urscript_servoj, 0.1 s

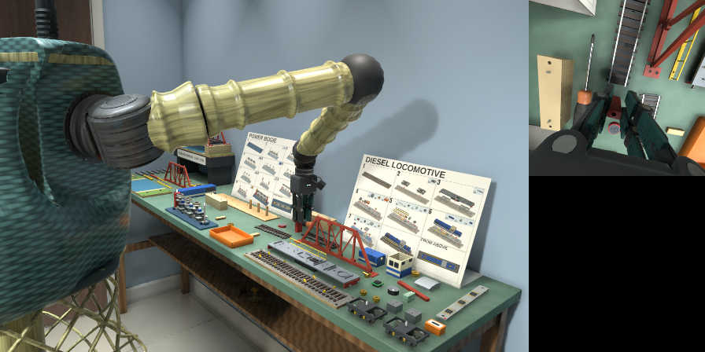R joints 109 40 47 97 103 59 -18, 775 -252 65, 0 0 -100, -92 40 0, 21. Torso joints 673. Base. Camera -486 -907 529, 82 53 -22, 55 -84 3
servoj([1.9097, 0.7047, 0.8242, 1.7002, 1.7931, 1.0305, -0.3218])
rq_move(207)
set_torso([0.673])
set_base([0.000, 0.000, 0.0000])

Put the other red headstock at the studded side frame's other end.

servoj([1.9154, 0.7059, 0.8255, 1.7029, 1.7963, 1.0351, -0.3219])
rq_move(222)
set_base([0.000, 0.000, 0.0002])
